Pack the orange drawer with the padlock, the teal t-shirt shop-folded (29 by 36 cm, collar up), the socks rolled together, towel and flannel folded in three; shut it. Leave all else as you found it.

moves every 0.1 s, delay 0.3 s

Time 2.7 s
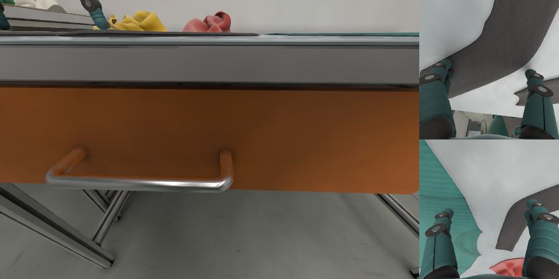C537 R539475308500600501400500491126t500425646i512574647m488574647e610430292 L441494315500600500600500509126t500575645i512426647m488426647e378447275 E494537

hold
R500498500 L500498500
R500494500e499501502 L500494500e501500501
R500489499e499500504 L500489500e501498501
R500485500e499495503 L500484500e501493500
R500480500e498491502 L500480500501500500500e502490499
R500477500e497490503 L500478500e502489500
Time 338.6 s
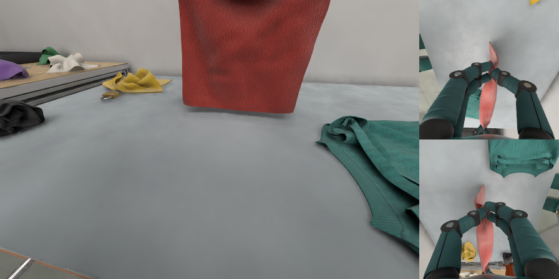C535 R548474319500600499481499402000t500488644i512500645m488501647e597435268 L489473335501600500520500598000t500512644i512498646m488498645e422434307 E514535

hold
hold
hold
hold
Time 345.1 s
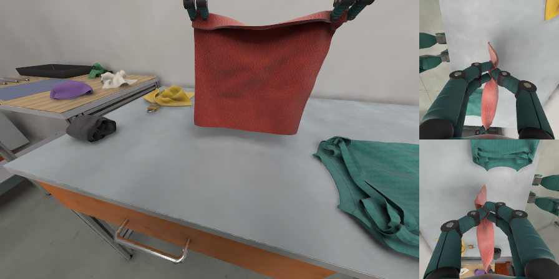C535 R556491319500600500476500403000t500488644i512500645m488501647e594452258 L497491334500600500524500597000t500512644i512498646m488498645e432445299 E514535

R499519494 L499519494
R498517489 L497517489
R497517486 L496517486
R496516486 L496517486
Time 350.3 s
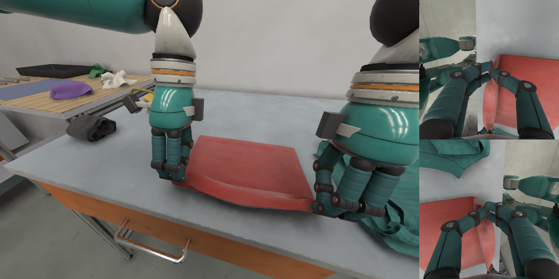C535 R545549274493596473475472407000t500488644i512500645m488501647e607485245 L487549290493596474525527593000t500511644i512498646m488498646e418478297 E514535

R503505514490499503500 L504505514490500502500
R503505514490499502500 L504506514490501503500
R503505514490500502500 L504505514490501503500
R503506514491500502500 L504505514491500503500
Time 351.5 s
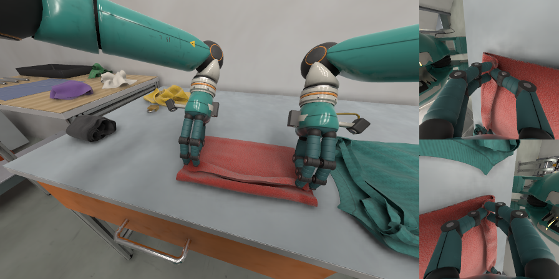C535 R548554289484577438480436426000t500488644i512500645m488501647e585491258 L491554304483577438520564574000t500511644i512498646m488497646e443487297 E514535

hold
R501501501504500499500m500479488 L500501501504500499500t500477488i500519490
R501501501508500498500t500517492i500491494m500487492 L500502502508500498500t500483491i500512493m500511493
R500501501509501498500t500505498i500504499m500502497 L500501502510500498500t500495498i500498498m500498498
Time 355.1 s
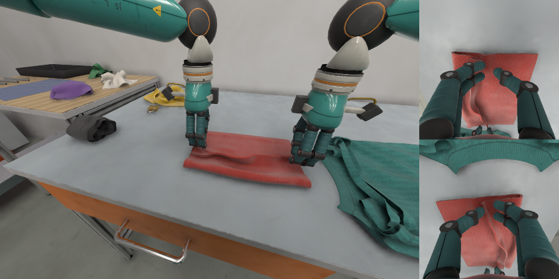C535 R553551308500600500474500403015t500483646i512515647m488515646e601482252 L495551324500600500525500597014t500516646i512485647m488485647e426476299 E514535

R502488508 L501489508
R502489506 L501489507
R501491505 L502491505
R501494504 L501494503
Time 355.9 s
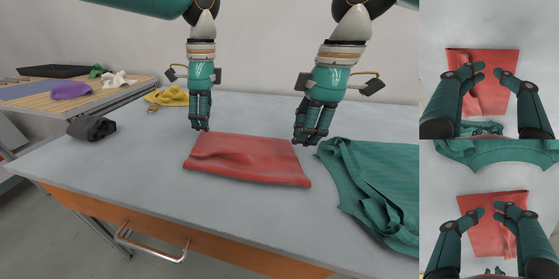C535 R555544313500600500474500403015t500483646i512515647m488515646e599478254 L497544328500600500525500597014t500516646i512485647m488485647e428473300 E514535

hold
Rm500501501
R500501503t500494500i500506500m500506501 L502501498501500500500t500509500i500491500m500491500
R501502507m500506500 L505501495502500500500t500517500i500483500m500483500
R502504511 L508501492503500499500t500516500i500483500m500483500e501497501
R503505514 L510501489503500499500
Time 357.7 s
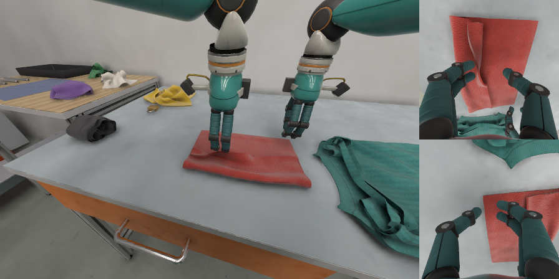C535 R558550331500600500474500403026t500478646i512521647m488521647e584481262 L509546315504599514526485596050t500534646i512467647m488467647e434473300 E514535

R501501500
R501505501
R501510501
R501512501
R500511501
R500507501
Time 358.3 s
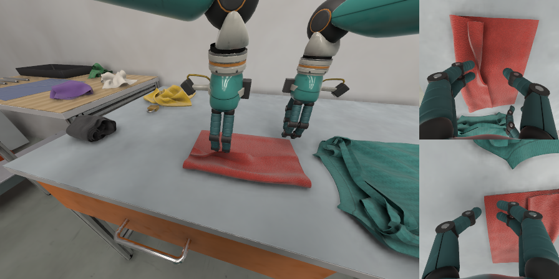C535 R559552331500600500474500403026t500478646i512521647m488521647e584482262 L509546315504599514526485596050t500534646i512467647m488467647e434473300 E514535

hold
hold
hold
R500501500
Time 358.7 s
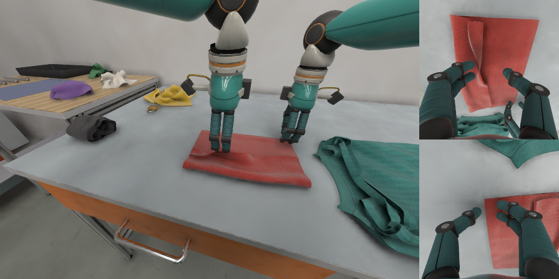C535 R559555331500600500474500403026t500478646i512521647m488521647e582483262 L509546315504599514526485596050t500534646i512467647m488467647e434473300 E514535

R500502500
R500503500
R500504500
R500504500
R500504500
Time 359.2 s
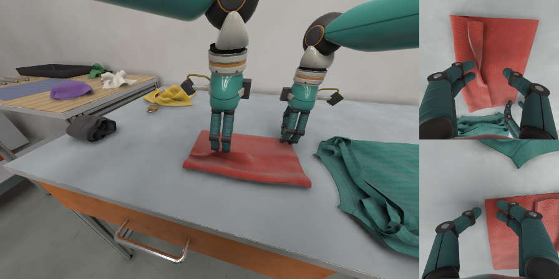C535 R559556331500600500474500403026t500478646i512521647m488521646e582484262 L509546315504599514526485596050t500534646i512467647m488467647e434473300 E514535

R500503500
R500504500
hold
hold
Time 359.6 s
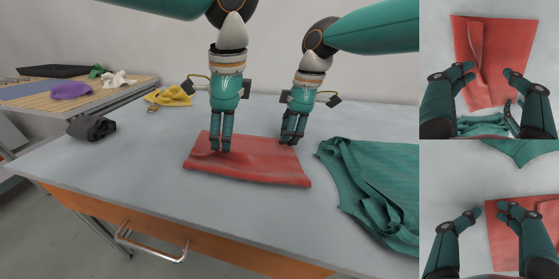C535 R559557331500600500474500403026t500478646i512521647m488521646e582485262 L509546315504599514526485596050t500534646i512467647m488467647e434473300 E514535

hold
Rm500501501
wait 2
Rt500506500i500495500m500496501
Rm500496500
Rt500506500i500495500m500495500
Rt500506500i500495500m500495500
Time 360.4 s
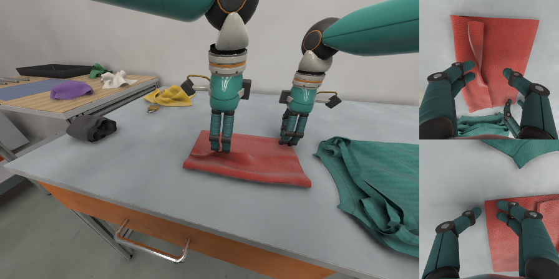C535 R559558331500600500474500403025t500478646i512521647m488520647e581485262 L509546315504599514526485596050t500534646i512467647m488467647e434473300 E514535

Rt500506500i500495500
Rt500506499m500496500
Rt500506499i500496500m500496500
Rt500505500i500496501m500496501
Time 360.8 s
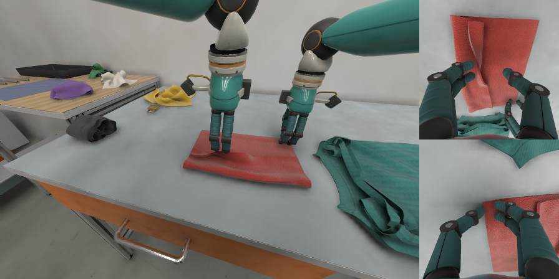C535 R559558331500600500474500403013t500485646i512515646m488515646e581485262 L509546315504599514526485596050t500534646i512467647m488467647e434473300 E514535

Rt500505500i500496500
R501504500t500505500i500495500m500496500
R501504500t500506500i500494500m500495500
Rt500502499m500495500
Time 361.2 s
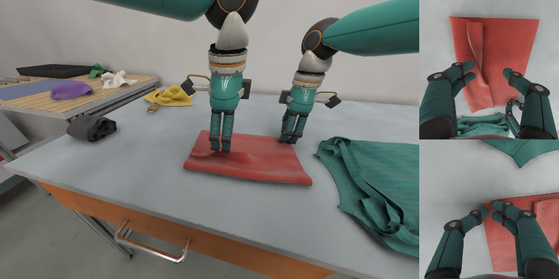C535 R559558331500600500474500403004t500491646i512512647m488511646e582485262 L509546315504599514526485596050t500534646i512467647m488467647e434473300 E514535

Ri500499500m500495500
R501504500t500504498i500497499m500499499
Rt500515493i500490495m500492496
R501503500t500524487i500482491m500485492
Rt500530481i500477488m500479489
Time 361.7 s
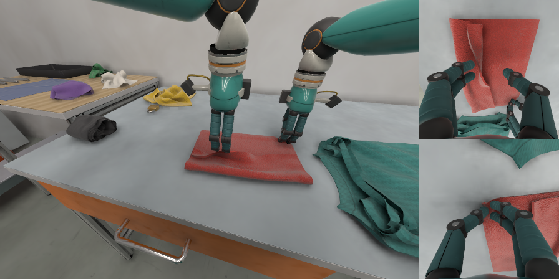C535 R559557331500600500474500403001t500491647i512510647m488508647e582485262 L509546315504599514526485596050t500534646i512467647m488467647e434473300 E514535

Rt500528483
hold
Ri500481490
R500504500m500480490
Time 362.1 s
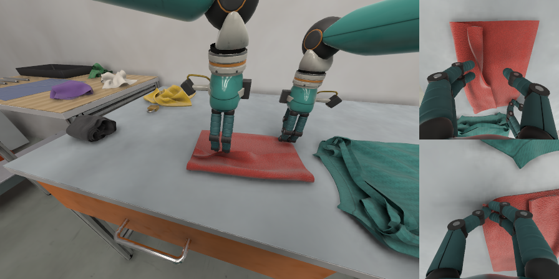C535 R559557332500600500474500403000t500496645i512506645m488507646e582485262 L509546315504599514526485596050t500534646i512467647m488467647e434473300 E514535

hold
hold
hold
hold
R500504499
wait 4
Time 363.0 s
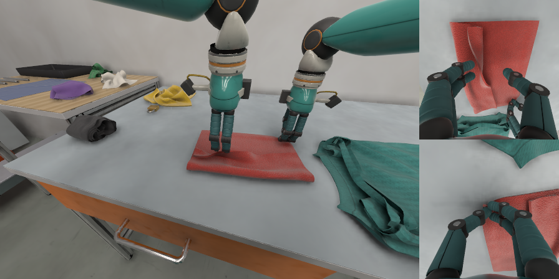C535 R559557332500600500474500403000t500496645i512506645m488507646e582485262 L509546315504599514526485596050t500534646i512467647m488467647e434473300 E514535

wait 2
L502501499
L505503497
L507505496
L508507496
L508509497
L507510498
L504510499
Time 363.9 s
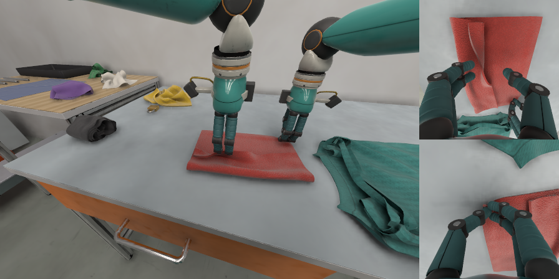C535 R559557332500600500474500403000t500496645i512506645m488507646e582485262 L512547313504599514526485595050t500534646i512467647m488467647e436474300 E514535

L502510500
L501509503
L500507506
L497504508
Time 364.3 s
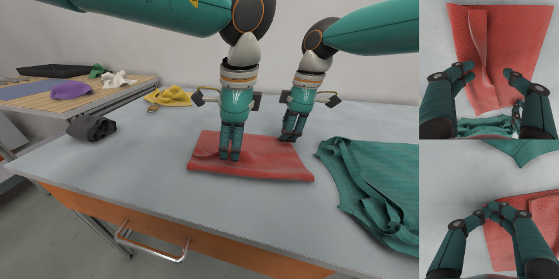C535 R559557332500600500474500403000t500496645i512506645m488507646e582485262 L514552312504599514526485596050t500534646i512467647m488467647e439477300 E514535

L494502509
L492501510
L490501510
L490500510
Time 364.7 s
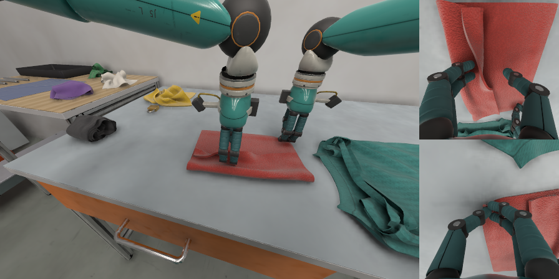C535 R559557332500600500474500403000t500496645i512506645m488507646e582485262 L513554315504599514526485595050t500534646i512467647m488467647e438478300 E514535

L491500509
L491500509
L491500509
L491500509
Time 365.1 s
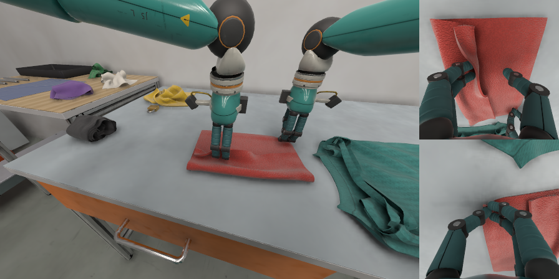C535 R559557332500600500474500403000t500496645i512506645m488507646e582485262 L509554319504599514526485595050t500534646i512467647m488467647e434478300 E514535

L491501509
L491501509
L492500509
L492500509
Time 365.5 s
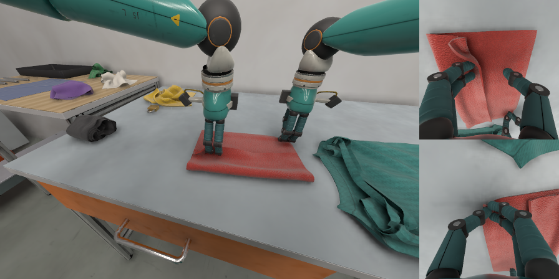C535 R559557332500600500474500403000t500496645i512506645m488507646e582485262 L505554323504599514526485595050t500534646i512467647m488467647e431477299 E514535

L492500509
L493501510
L494501511
L495500512
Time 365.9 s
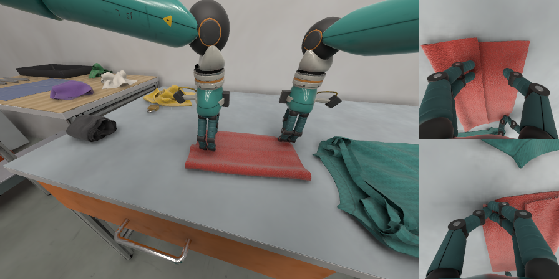C535 R559557332500600500474500403000t500496645i512506645m488507646e582485262 L501554327504599514526485595050t500534646i512467647m488467647e429477299 E514535

L496500512
L498499512
L499498512
L500497512
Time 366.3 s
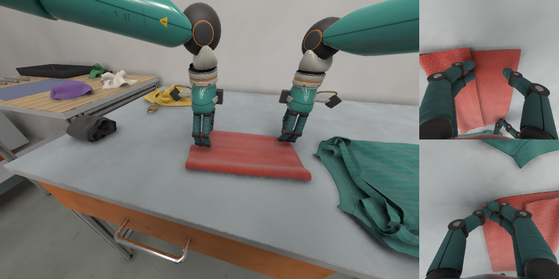C535 R559557332500600500474500403000t500496645i512506645m488507646e582485262 L499554332504599514526485595050t500534646i512467647m488467647e428477299 E514535

L500497511498500500500
L500495511496500501500
L501494511494500502500
L501492509493500502500
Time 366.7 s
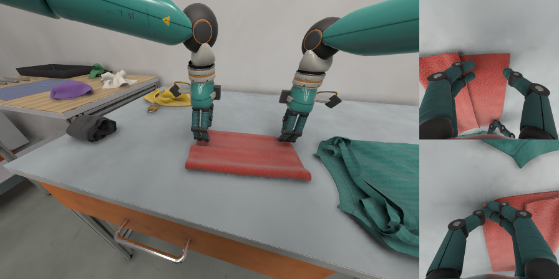C535 R559557332500600500474501403000t500496645i512506645m488507646e582485262 L498553337504599513526487596050t500534646i512467647m488467647e430477299 E514535

L501491507493501501500
L501493505495500501500
L501496503497500501500
L501497502
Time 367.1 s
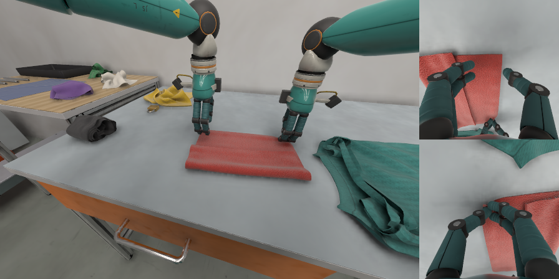C535 R559557332500600500474500403000t500496645i512506645m488507646e582485262 L498550341501600504526495596050t500534646i512467647m488467647e435475300 E514535

hold
hold
hold
L500502503t500491500i500509500m500509500
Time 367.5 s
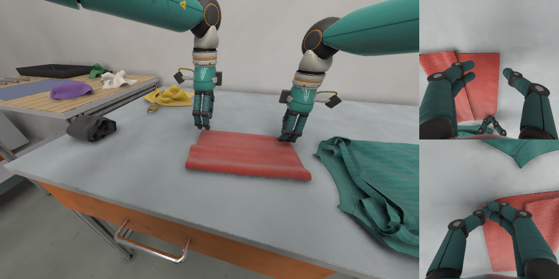C535 R559557332500600500474500403000t500496645i512506645m488507646e582485262 L499548342500600501526499596050t500534646i512467647m488467647e437475300 E514535

L500504505t500497499i500503499m500503499
L500506506t500488497i500510498m500510498
L500507507t500495500i500506500m500506500
L501509507i500504500
L501510505t500498502i500503501m500504501
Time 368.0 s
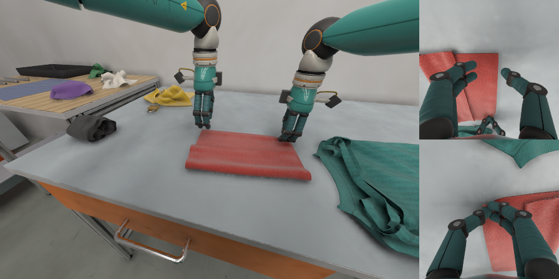C535 R559557332500600500474500403000t500496645i512506645m488507646e582485262 L498550343500600501526499596038t500528645i512472646m488472646e439476300 E514535

L501511504t500493498i500506499m500506498
L500510503t500482493i500514496m500514495
L501509501t500501500i500501500m500501500
L500506501t500506502m500496501
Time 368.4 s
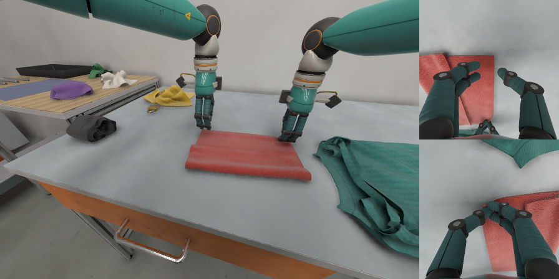C535 R559557332500600500474500403000t500496645i512506645m488507646e582485262 L499553345500600501526499596029t500523646i512477647m488478647e442478299 E514535

L500503500
Lm500496501
hold
hold
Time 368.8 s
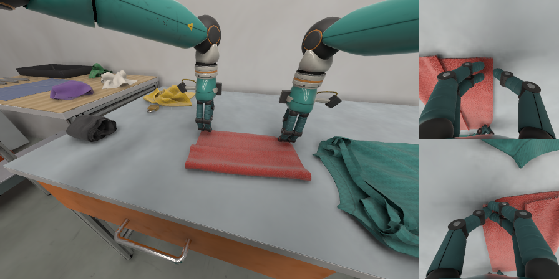C535 R559557332500600500474500403000t500496645i512506645m488507646e582485262 L499556346500600501526499596022t500520645i512481646m488481646e442480299 E514535

L500501501
L500502501
L501503500
L501504500
L500504500
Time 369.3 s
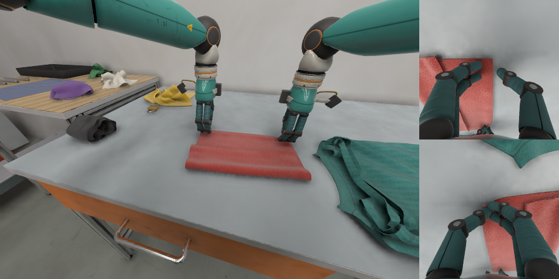C535 R559557332500600500474500403000t500496645i512506645m488507646e582485262 L499557346500600501526499596026t500522645i512479646m488479646e443480299 E514535

L500503501
L500503501
L500504500
hold
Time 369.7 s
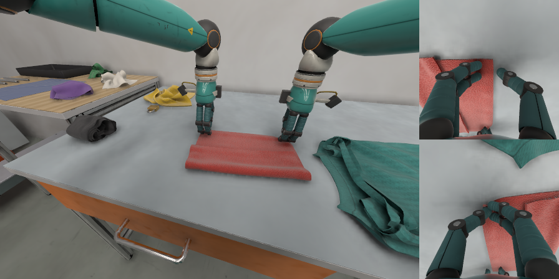C535 R559557332500600500474501403000t500496645i512506645m488507646e582485262 L499558346500600501526499596026t500522645i512479646m488479646e443481299 E514535

hold
hold
Li500499501
L500503501m500500501
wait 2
L500504500500500500500
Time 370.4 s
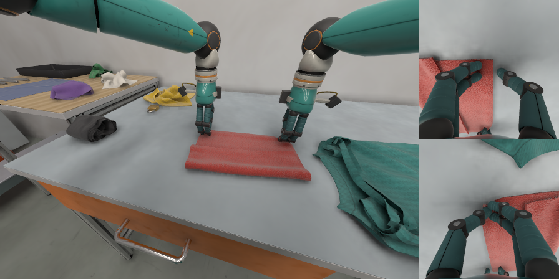C535 R559557332500600501474501403000t500496645i512506645m488507646e582485262 L499558346500600501526499596026t500522645i512479646m488479646e443481299 E514535

hold
Lt500495500i500505500m500505500
L500503500
Li500505500m500505500
Lt500495500i500504500m500505500
Li500504500m500504500
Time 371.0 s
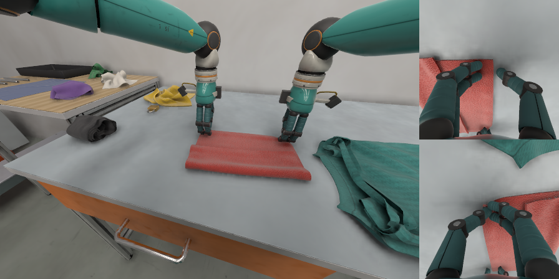C535 R559558332500600501474501403000t500496645i512506645m488507646e582485262 L499558346500600500526500597020t500519645i512482646m488482646e443481299 E514535

Lt500495500i500504500m500504500
Lt500495500i500504500m500504500
L500503501t500495500i500504500m500504500
Lt500495500m500504501
